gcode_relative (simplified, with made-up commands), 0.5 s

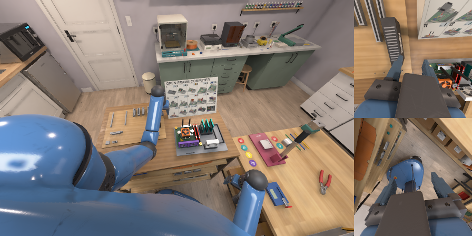R 300 -240 896, 0 0 -100, -26 -97 0, 94. L 586 303 1000, 17 2 -98, 26 -96 2, 53. Base. Head 20 52. Camera 101 26 1644, 58 21 -79, 34 -94 0

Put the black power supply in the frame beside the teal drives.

T2 G91 G1 X9.3 Y65.8 Z-23.6 A-1.4 B9.4 C14.0 S53.2
